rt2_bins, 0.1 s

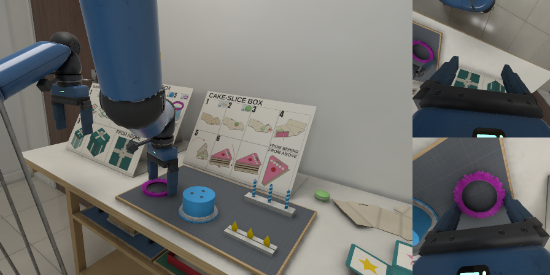R 476 -35 28, 0 0 -100, 42 91 0, 94. L 393 211 187, 0 0 -100, 0 100 0, 94. Base. Camera -149 -434 413, 88 37 -30, 40 -92 4

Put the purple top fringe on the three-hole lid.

0 125 129 128 128 128 128 0 128 128 128 128 128 128 0 128 128 128
